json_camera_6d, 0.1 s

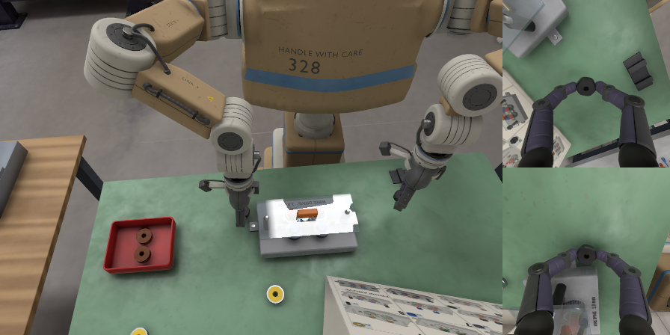R -19 108 787, 4 56 83, 7 -83 56, 25, tips 0 -21 145, 0 21 146. L 338 63 718, 5 56 82, 50 -73 47, 25, tips 0 21 146, 0 -21 147. Base. Camera 731, -5 -56 -82
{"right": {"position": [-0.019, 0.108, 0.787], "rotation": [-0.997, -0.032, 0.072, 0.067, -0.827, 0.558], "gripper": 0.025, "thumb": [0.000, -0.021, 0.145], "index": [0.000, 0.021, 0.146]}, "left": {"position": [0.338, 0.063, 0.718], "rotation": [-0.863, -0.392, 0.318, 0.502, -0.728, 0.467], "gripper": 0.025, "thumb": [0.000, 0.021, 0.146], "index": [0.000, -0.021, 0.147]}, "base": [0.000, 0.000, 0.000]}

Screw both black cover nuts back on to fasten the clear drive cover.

{"right": {"position": [-0.020, 0.099, 0.773], "rotation": [-0.997, -0.032, 0.072, 0.067, -0.827, 0.558], "gripper": 0.010, "thumb": [0.000, -0.005, 0.139], "index": [0.000, -0.003, 0.137]}, "left": {"position": [0.338, 0.063, 0.718], "rotation": [-0.863, -0.392, 0.318, 0.502, -0.727, 0.468], "gripper": 0.010, "thumb": [0.000, 0.005, 0.140], "index": [0.000, 0.003, 0.137]}, "base": [0.000, 0.000, 0.000]}
